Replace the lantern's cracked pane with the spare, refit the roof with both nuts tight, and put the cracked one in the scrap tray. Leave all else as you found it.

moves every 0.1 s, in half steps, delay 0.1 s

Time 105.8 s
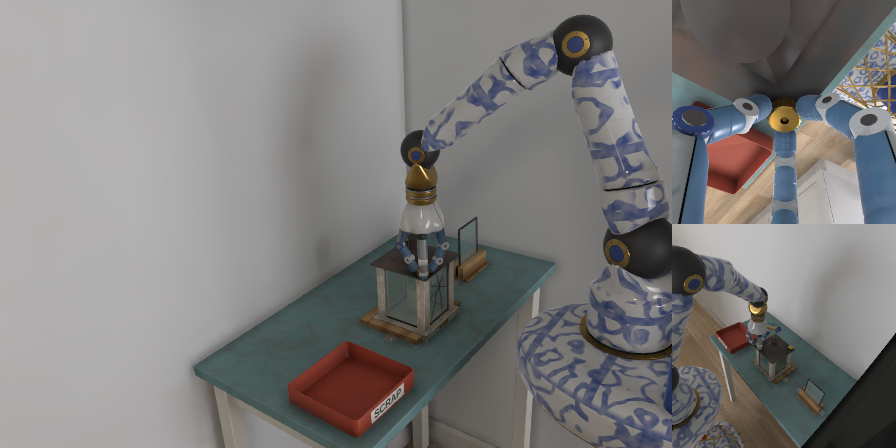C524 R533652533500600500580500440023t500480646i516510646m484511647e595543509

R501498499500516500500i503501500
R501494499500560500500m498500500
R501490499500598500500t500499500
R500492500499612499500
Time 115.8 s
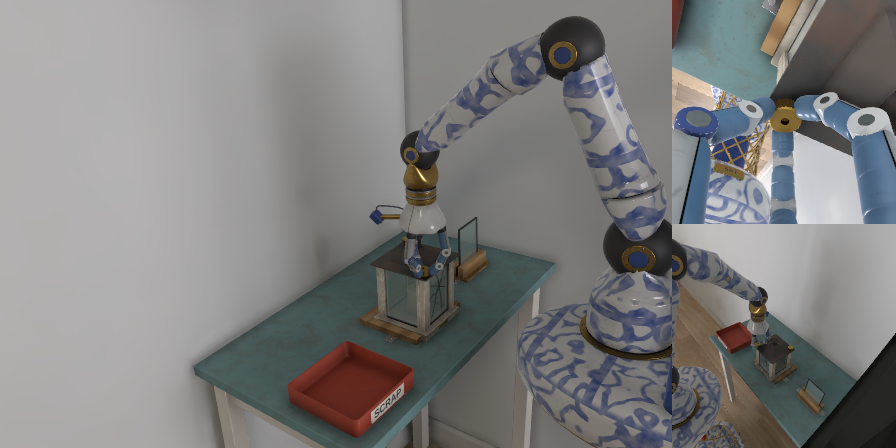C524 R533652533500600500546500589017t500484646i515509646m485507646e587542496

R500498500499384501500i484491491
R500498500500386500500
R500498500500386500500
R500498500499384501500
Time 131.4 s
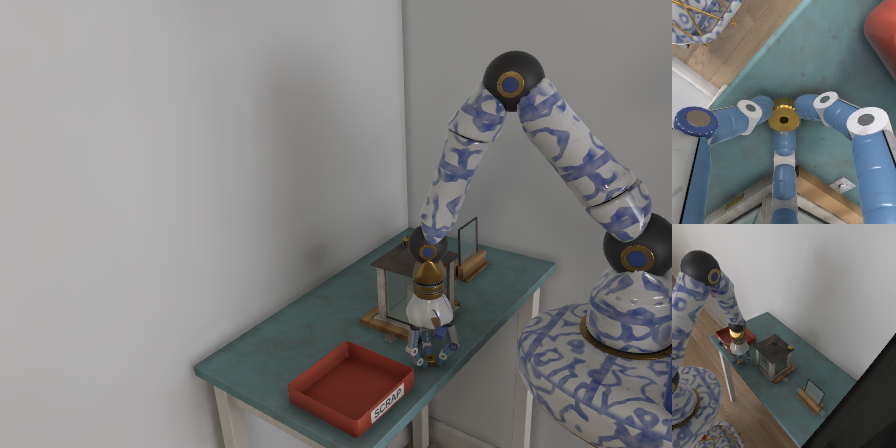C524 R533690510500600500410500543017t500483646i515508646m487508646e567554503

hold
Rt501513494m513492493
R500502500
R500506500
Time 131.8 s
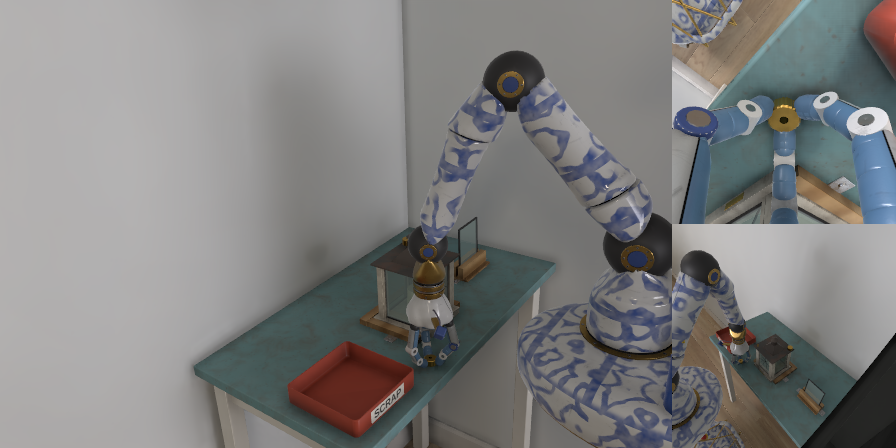C524 R533690510500600500410500543017t500483646i515509646m487508646e567554503

R500500500
hold
hold
hold
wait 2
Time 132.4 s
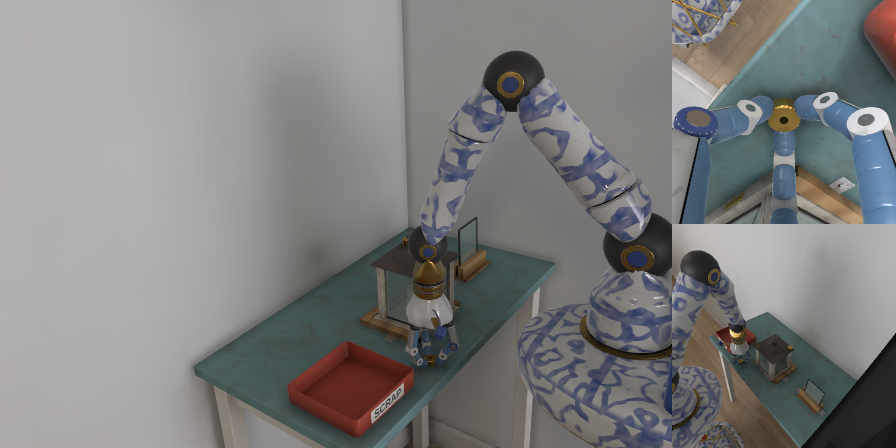C524 R533690510500600500410500543017t500483646i515509646m487508646e567554503

Rt501510496i487492493m509494495
Rt500503499i495497498m503498499
Rt500499500i501500500m499500500
Rt500499500i501501500m499501500
Rt500498500i501501500m498501500
Rt500498500i502501500m498501500
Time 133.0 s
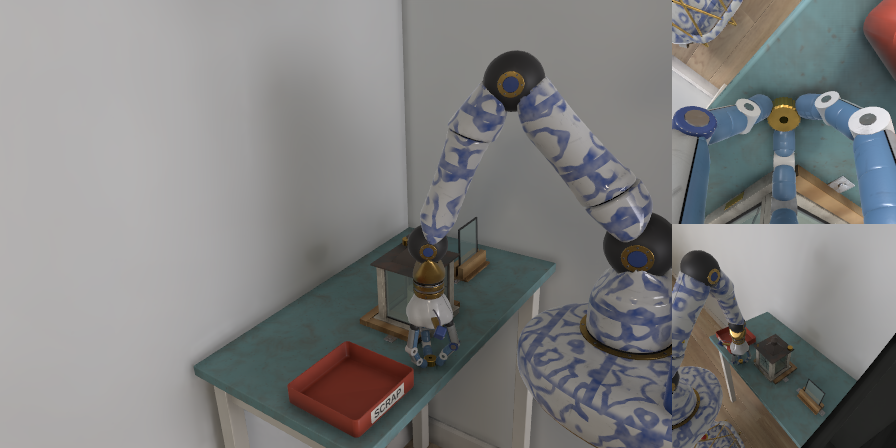C524 R533690510500600500410500543022t500481647i517510647m485509646e567554503

Rt500494500i505503500m494504500
Rt500492500i507504500m491505500
Rt500492500i507504500m491505500
Rt500494500i506504500m492504500
R500496500500502500500t500502500i499500501m500500501
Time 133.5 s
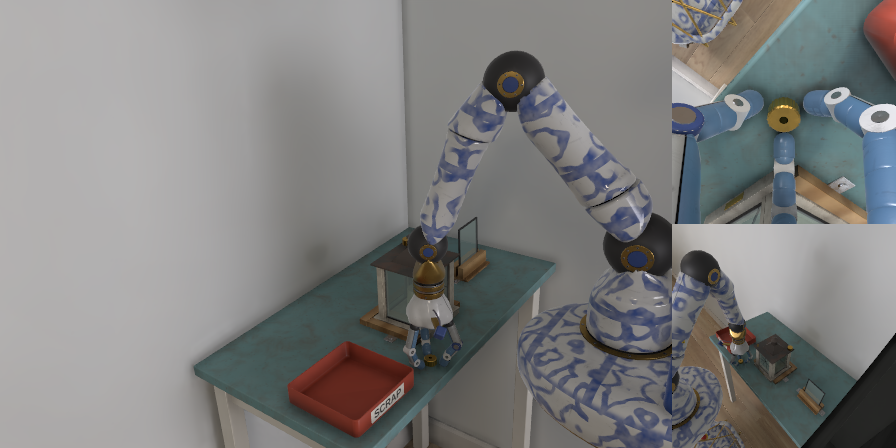C524 R533690510500600500410500543037t500473647i523513646m477513646e567554503

R499482499500512500500t500505500m503498501
R499462499500524500500t500502499i498499499m502499499
R500434500500540500500t500499500i500499500m501500500
R501410501500556500500t500498500
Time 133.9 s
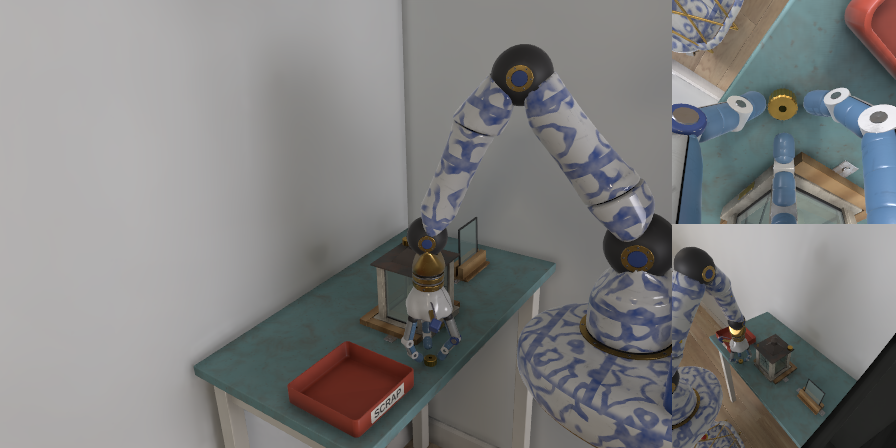C524 R532684509500600500416500554034t500475646i522513646m478513646e570551502

R500398500501564499500
R499392501501568499500
R497390500499568499500
R499390501499570499500
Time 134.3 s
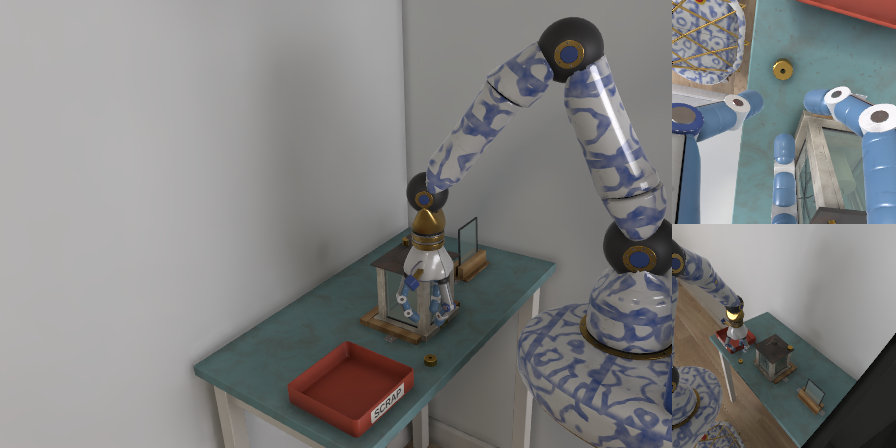C524 R532658510500600500458500591036t500474646i523513647m478514647e589540490

R499394513499574499500
R498398526500580497500
R495420551500584497500
R493440577501586499500
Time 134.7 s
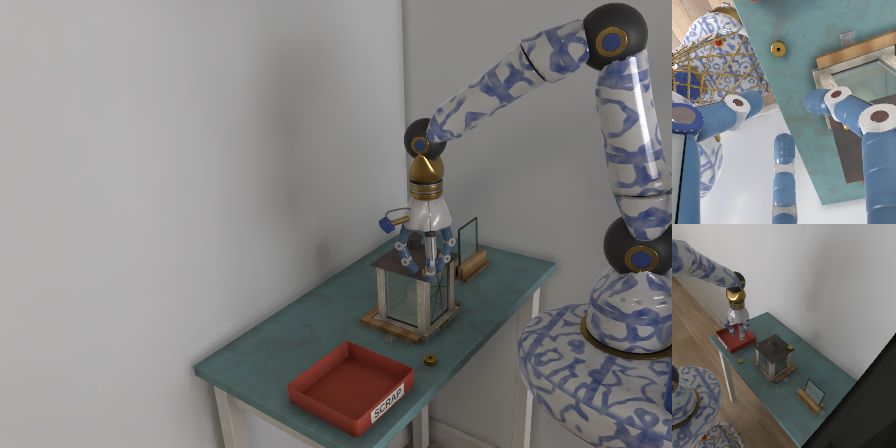C524 R532638513500600500507500600036t500474646i523513647m478514647e597537486

R493468596500580500500
R494488608500576500500
R494498610501570499500
R495500612501568499500
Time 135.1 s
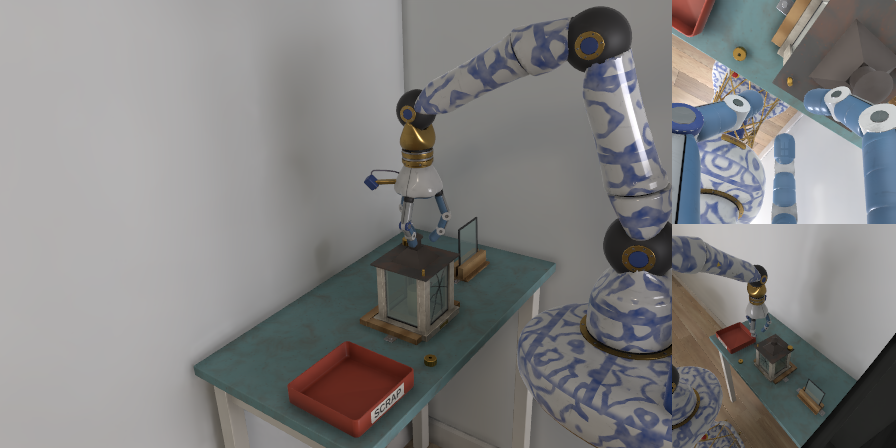C524 R531632535500600499563501578036t500474646i523513647m478514647e594538491

R495500612501570499500
R494502610503570500500
R492506603501566501500
R495512592501564501500
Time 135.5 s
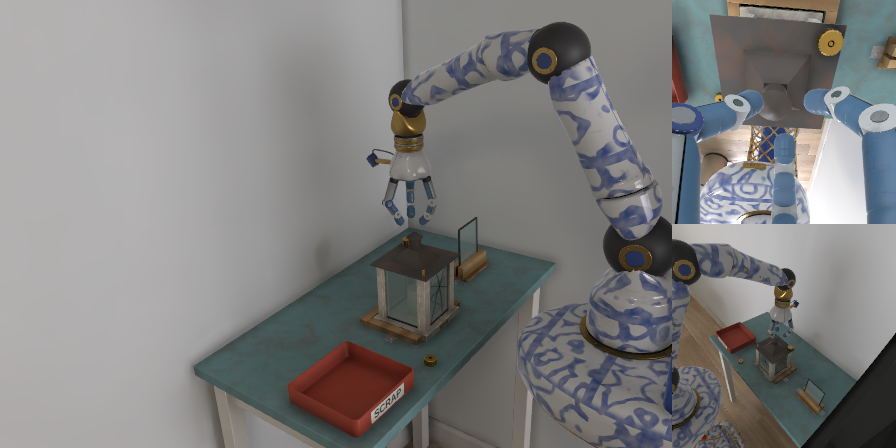C524 R530632561500600499596500530036t500474646i523513647m478514647e581546504

R497528567503556500500
R498540537503546500500
R499534516503532500500
R500522506501518501500
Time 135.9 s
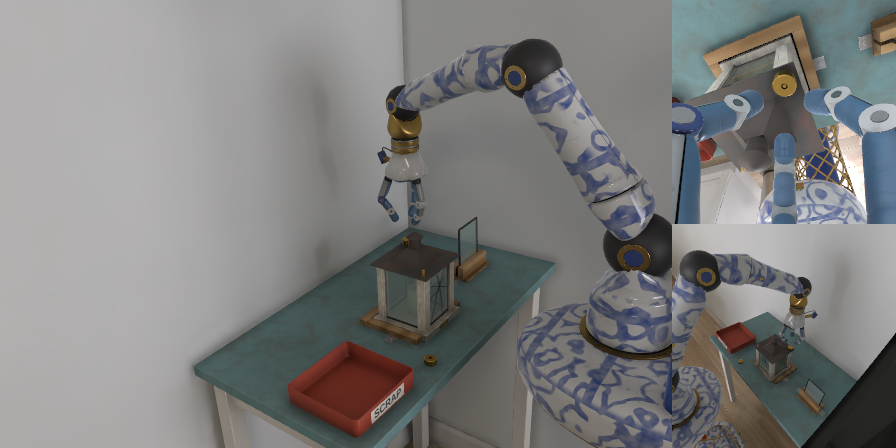C524 R530639571500600499600500497036t500474646i523513647m478514647e576551509

R500512500501508501500
hold
hold
hold
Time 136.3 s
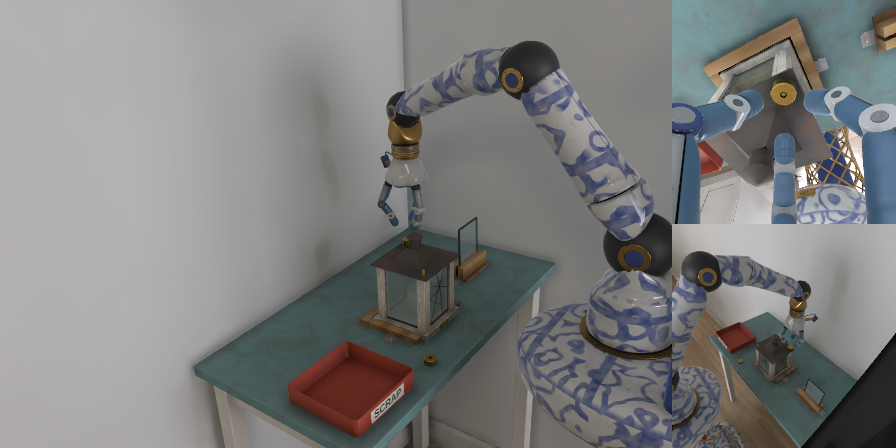C524 R530641571500600500600500491036t500474646i523513647m478514647e575552509

R501514499
R500530497
R499540499
R500544497t500503500i496499500m503498500
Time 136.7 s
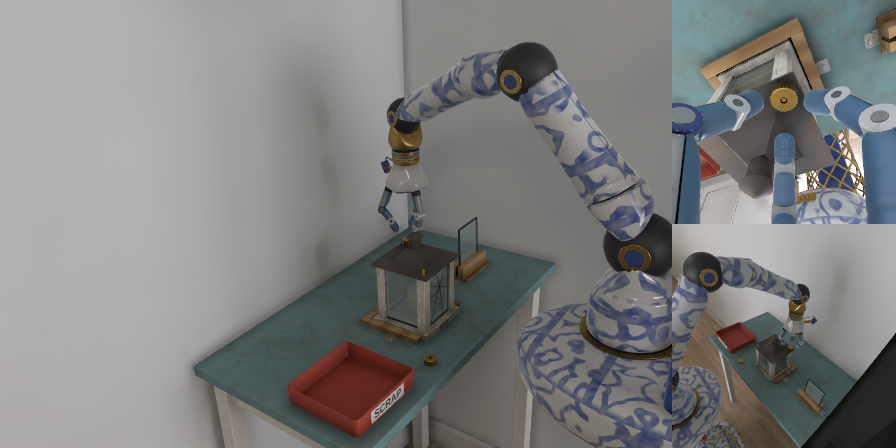C524 R529647571500600500600500491036t500474646i523513647m478514647e573553510

R501534499t500505500i494497500m505497500
R500520500500500500500m505497500
R501510499t500505500i495497499m505497499
Rt500505500i494497499m505497499
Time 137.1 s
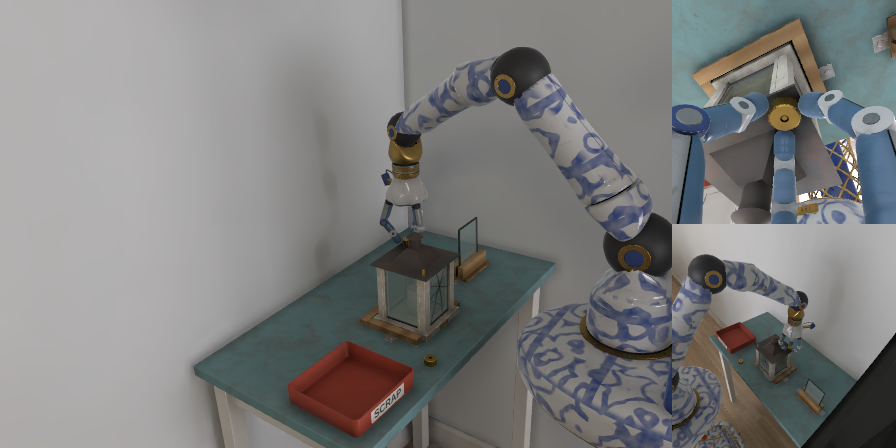C524 R530652571500600500600500491026t500478646i518510647m482511647e572554511

Rt500505500m505497500
Rt500505500i499500500m504497500
Rt500501500i497499499m500499500
Rt500509496i487493494m510494494
Rt500515492i479488487m518490488
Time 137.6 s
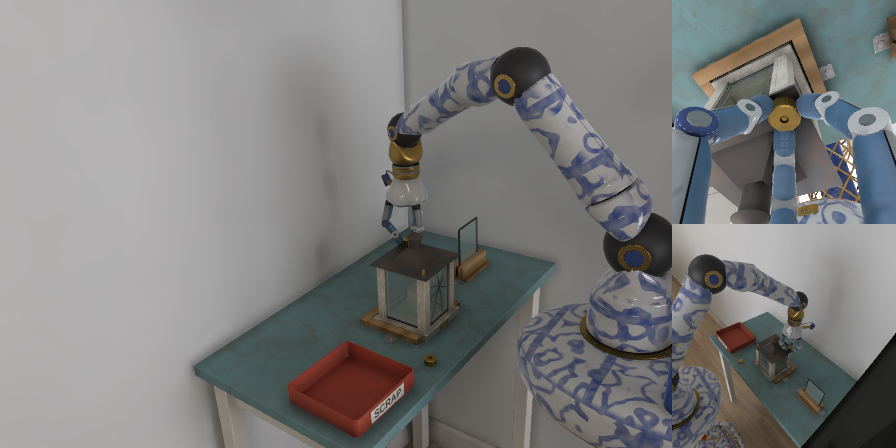C524 R530652571500600500600500491020t500482647i517510647m485509647e572554511

R500500500t500515492i479488487m518490488
R500498500500492500500
R500498500500452500500m517491490
R500498500500408500500i481488488
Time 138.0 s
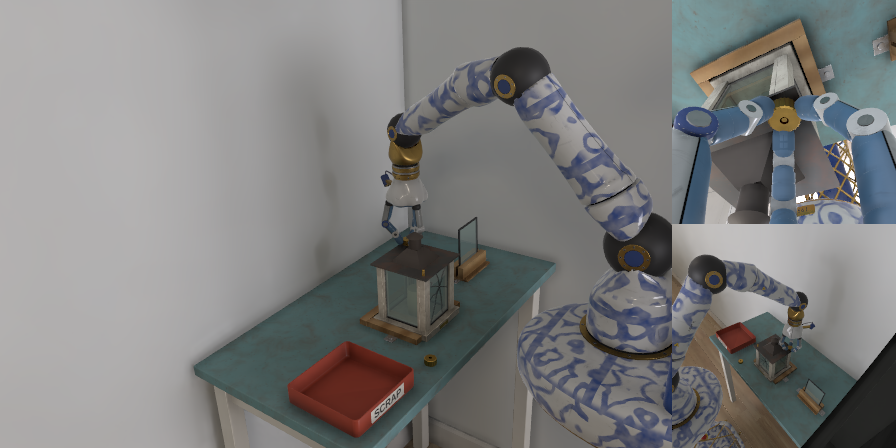C524 R530652571500600500600500499017t500483646i515509646m486507646e572554511

R500498500499390501500t500514492i480487487m520491488
R500498500499386501500t500516491i478485485m522490486
R500498500501384501500t500518490i476484483m525489484
R499498499501386501500t500519489i475484482m526488483
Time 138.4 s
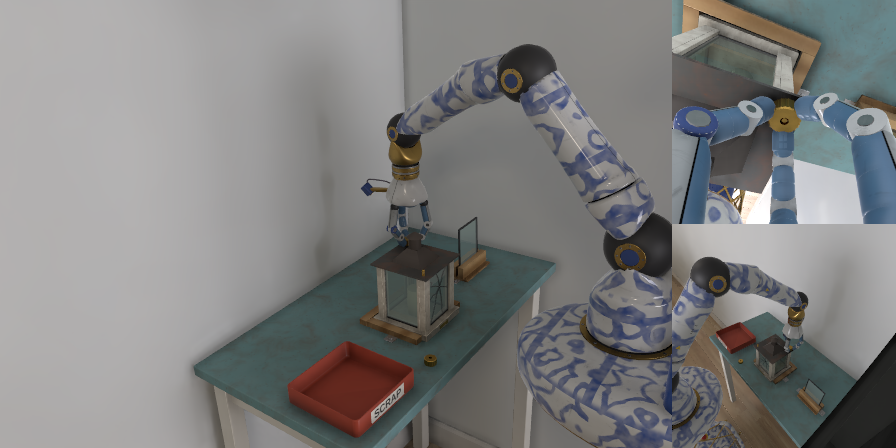C524 R530652571500600500568500573017t500484646i515509646m486507646e576554515

R499496499499386501500
R500496500499386501500t500519490i474484482e524500524
R500498500500388500500
R499496499500384500500
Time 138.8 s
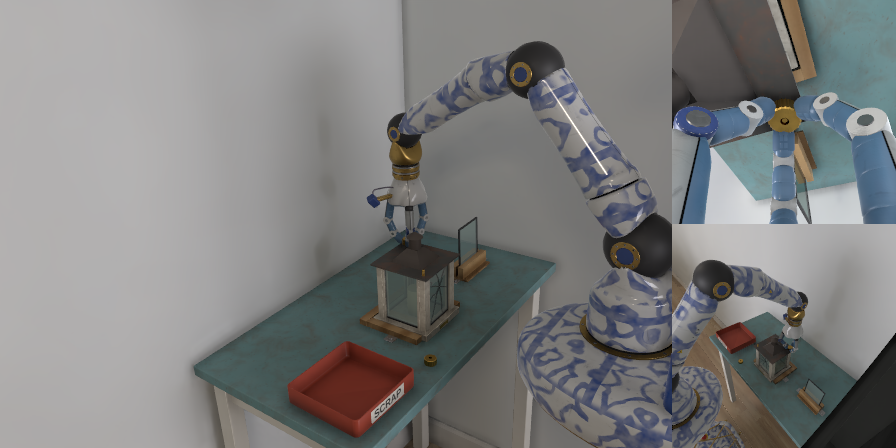C524 R530652571500600500488500599017t500484646i515509646m486508646e580553518

R500496497499384501500
R501498499499386501500
R501498499500386500500
R500498497500386500500m527489483
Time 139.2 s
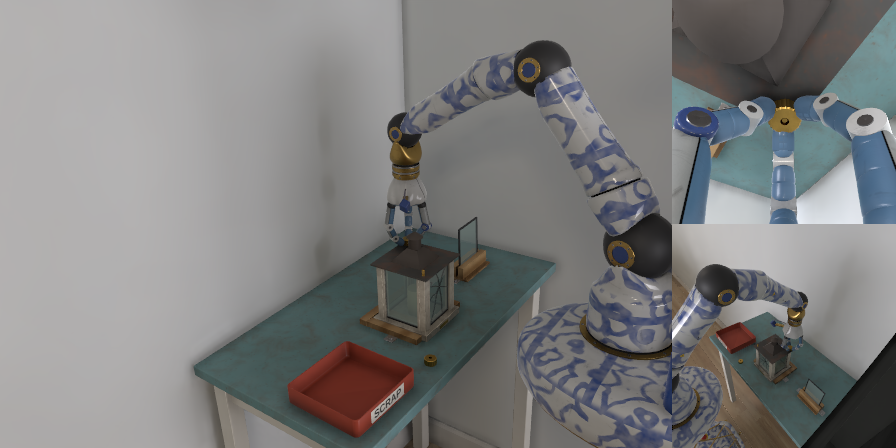C524 R530652571500600500415500553017t500484646i515509646m486508646e584554522

R500496497499386501500
R500498497499386501500
R500498497500386500500
R501498499500384500500
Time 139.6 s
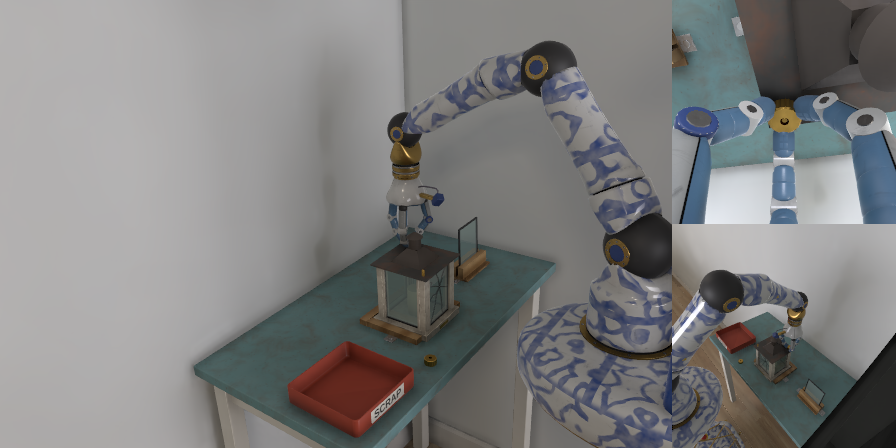C524 R529652571500600500409500459017t500484646i515508646m486508646e589555527

R501498499500384500500e525512526
R501498499499384501500
R500496497499386501500
R500496497501386501500
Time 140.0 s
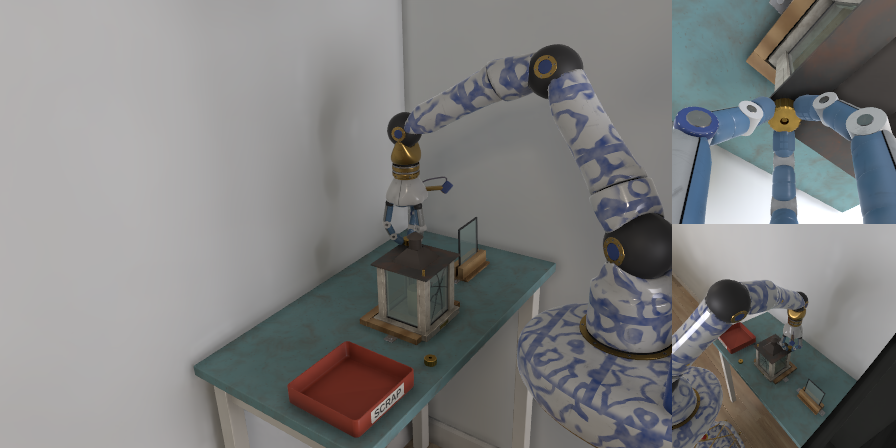C524 R530652571500600500463500407017t500484646i515508646m486508646e593557532

R501498499501386501500
R501498499500386500500t500514493i480488488m521491488
R500496500500386500500t500505498i493496497m507497497
R500496500499396501500t500499500i500501500m499500500
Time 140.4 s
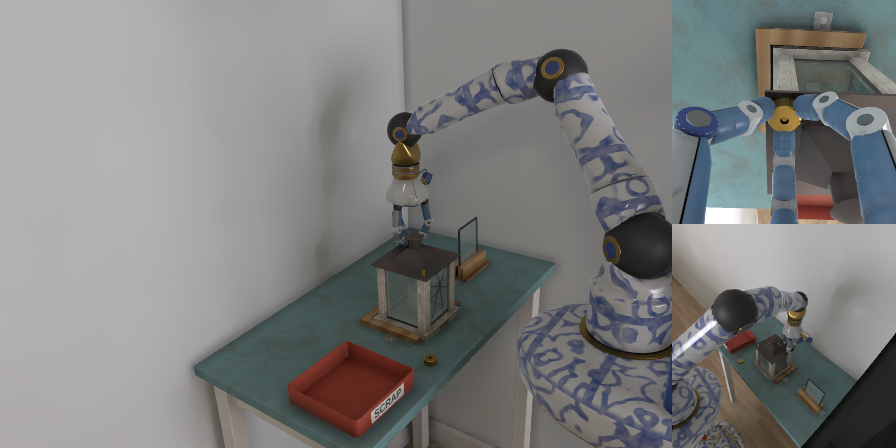C524 R530652571500600500548500412017t500484646i515508647m486508646e597560536

R501496499499434501500t500499500i501500500m499501500
Rt500499499i501500499m499501499
Rt500498499i502500499m499501499
R500500500500500500500t500497499i503502499m497502499
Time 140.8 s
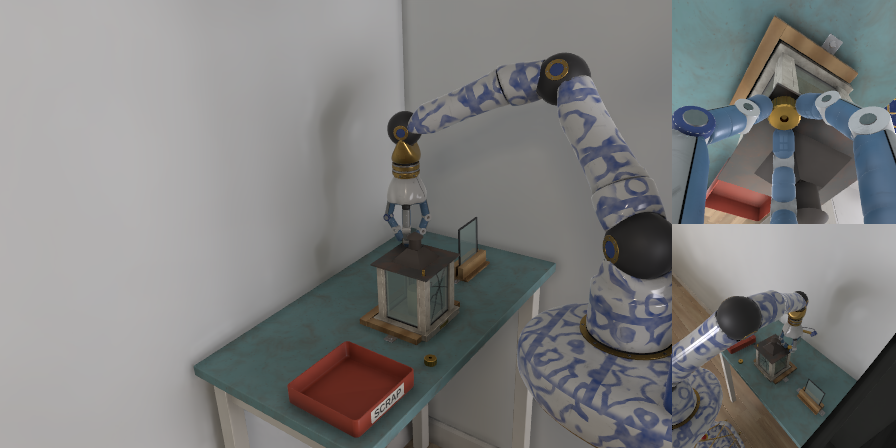C524 R530652571500600500578500438022t500481646i517509647m484509646e600563539

Rt500497500
R500500500500508500500m498502500
R500496500500548500500m498501501
R500490500500592500500t500499501
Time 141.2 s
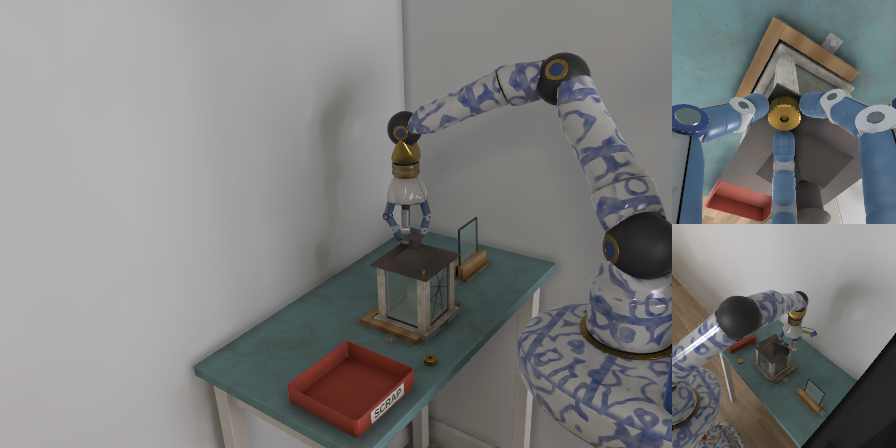C524 R530652571500600500574500432028t500478646i520511646m481511645e599563539

R500490500500612500500
R500494500499616499500m499501501
R500496500499616499500t500499500
R500498500500614497500e483488481
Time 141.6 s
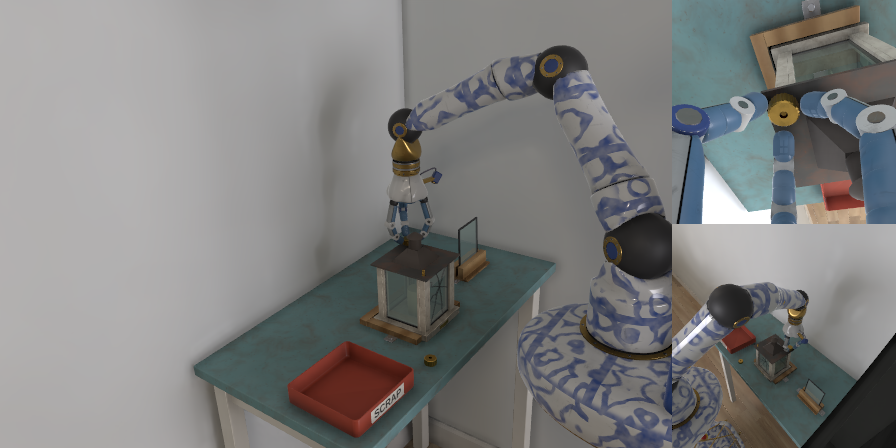C524 R529650571499600500499500400030t500477647i520511646m480511647e596558534

R500498500500612497500
R500500500500614500500
R500500500500616500500
R500498500499614499500
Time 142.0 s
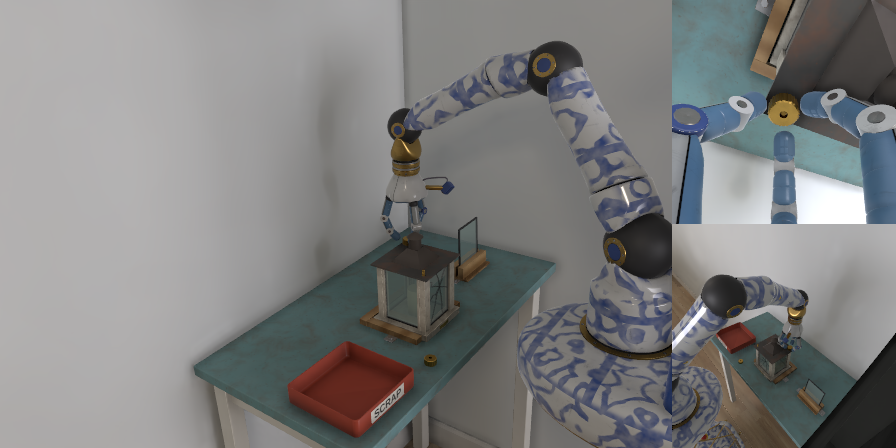C524 R530650571500600500416500446031t500476647i520511646m480512647e591555528

R500500500499614499500
R500500500501614499500
R500500500501612499500
R500500500499614499500
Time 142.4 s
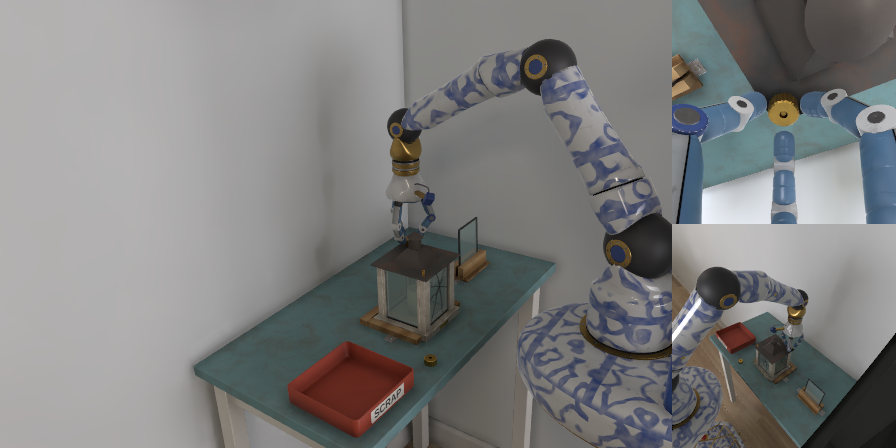C524 R530650571500600501402500519031t500476647i520511646m480512647e587554524

R500500500499616499500
R500498500500614500500
R500498500501614499500
R501500499501614499500e487498488
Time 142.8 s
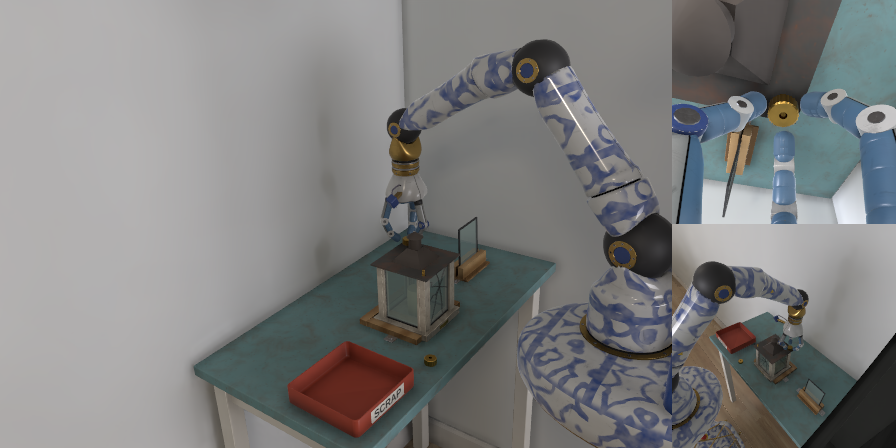C524 R530650571500600500452500588031t500476647i520511646m480512647e583553520

R500500500500614500500
R500500500500614500500
R500502500500614500500
R500504500500612500500
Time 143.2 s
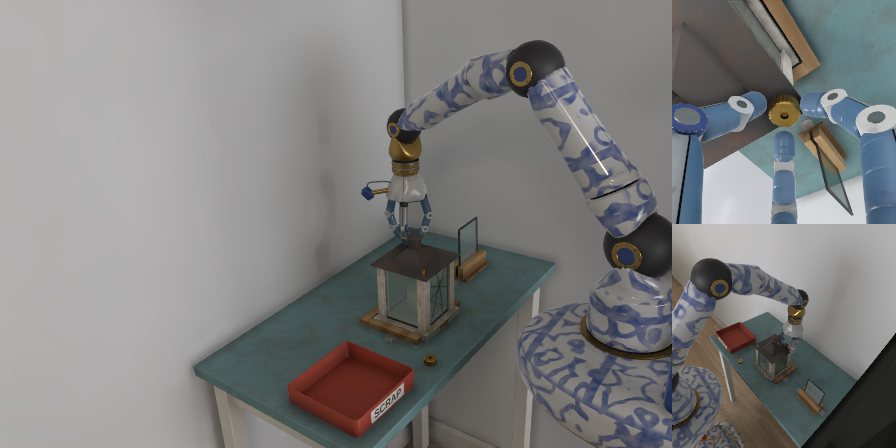C524 R529650571500600500536500593031t500476647i520511646m480512647e580553517

R501508501499614499500
R500510500500616497500t500503500i498499501m503498500
R500506500501614499500t500505500i497498501m505497500
R501502499501598499500t500505500i496498500
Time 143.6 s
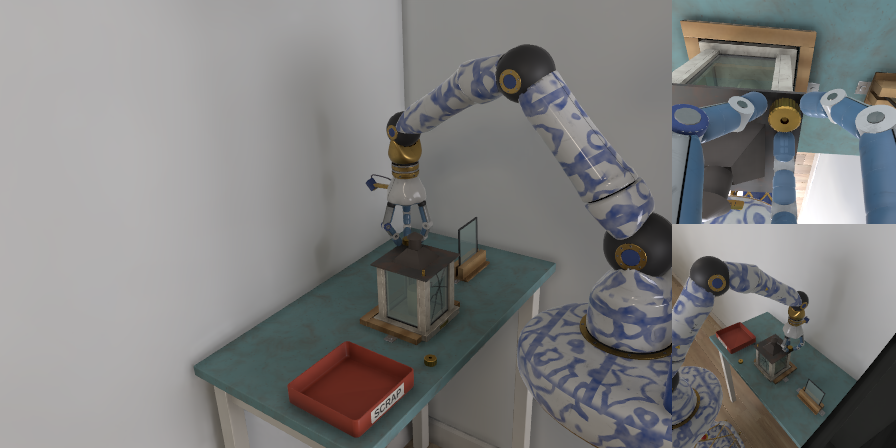C524 R529652571500600499595500532029t500478647i520511647m481511647e575554514

R501500499500518500500t500505500i495497500m505497500
R500500500500430500500t500505500i495497500m505497500
R501498501500392500500t500503500i499500500m501499500
R500498500501386501500t500505497i494496496m507496496
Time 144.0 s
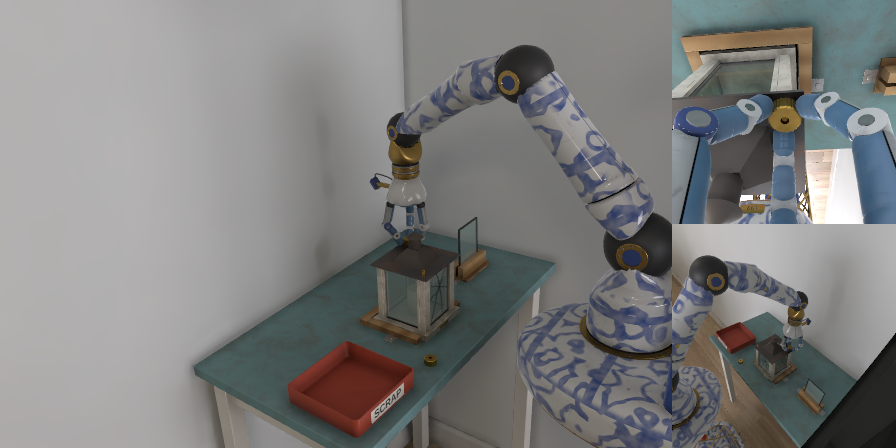C524 R530652571501600500588500548020t500482647i516510648m484508648e575554514

R500500500500386503500t500509495i488491492m513493492
R500500500499384501500t500512493i483488489m519491489
R500498500500386500500i484489490m518493490
R500496500500388500500i485490491
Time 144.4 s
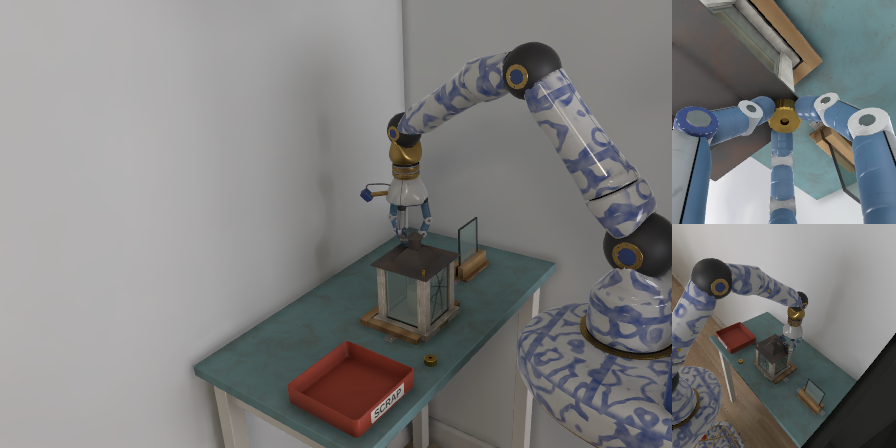C524 R530652571500600500519500598017t500484646i515509646m485507647e579553517

R500496500499386501500t500511495e523502522
R500498500499386501500m518494490
R500496500500386503500i485490491
R499496499501386501500
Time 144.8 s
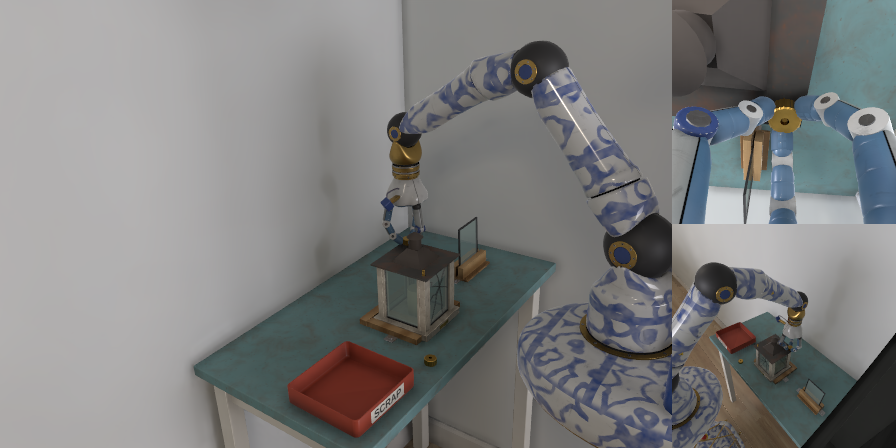C524 R530652571500600500445500584017t500484646i515509646m485507646e583554521

R499498499500386500500
R499498499500386500500
R500498500499386501500
R499496499499384501500m519495490
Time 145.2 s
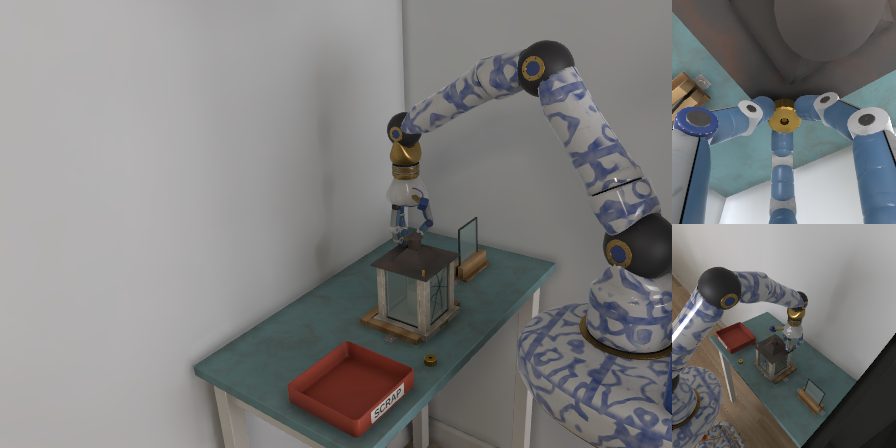C524 R530652571500600500400500502017t500484646i515509646m485507646e587555526

R499496499500384500500
R500496497501384501500e523510525
R501498499499386501500
R500498500499386501500
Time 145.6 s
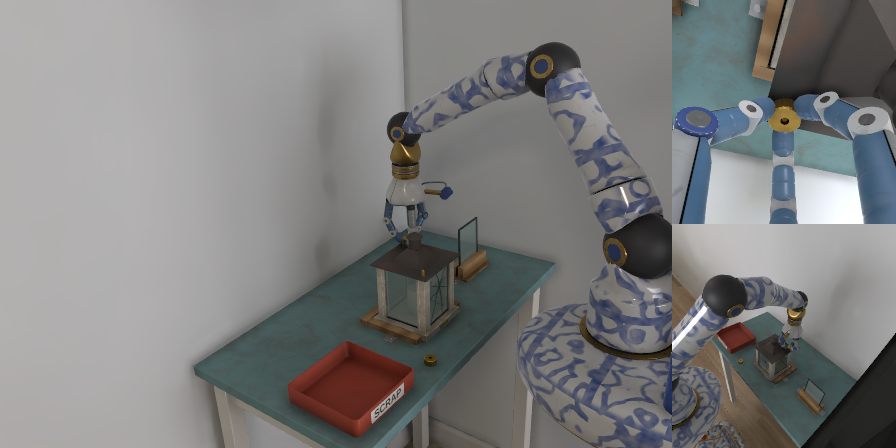C524 R530652571500600500427500431017t500484646i515508646m486507646e591556529

R499498499501386501500
R500496497501386501500
R501496499500386500500
R500496500499386501500t500509496i488493494m514496494
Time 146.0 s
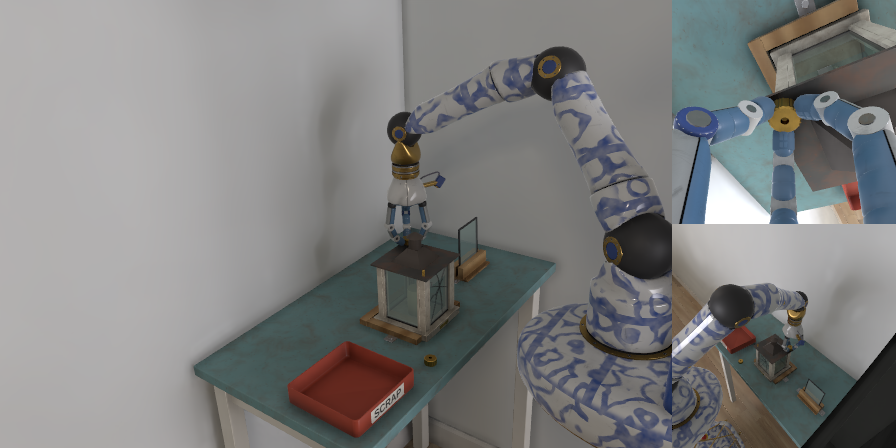C524 R529652571500600500506500400017t500484646i516508646m486508646e595559534

R501496499499386501500t500503499i496497498m505499498
R501496499501394501500t500499500i501500500m499500500
R500496500501436501500t500499500i501500500m499500500
R500498500500478500500t500498500i501500500m498501500
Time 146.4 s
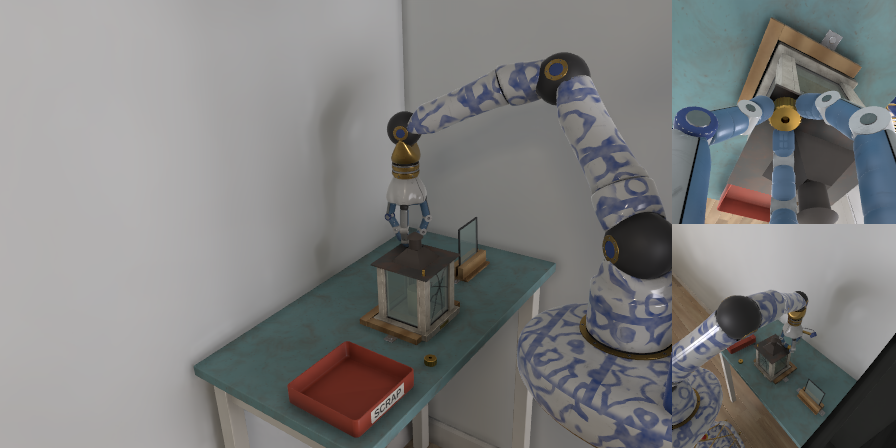C524 R529652571500600500576500435020t500482646i517509647m485508647e599562539

Rt500497499i501501499
Rt500496499i503502499m497502499
Rt500497500
R500498500500512500500i502501500m497502499
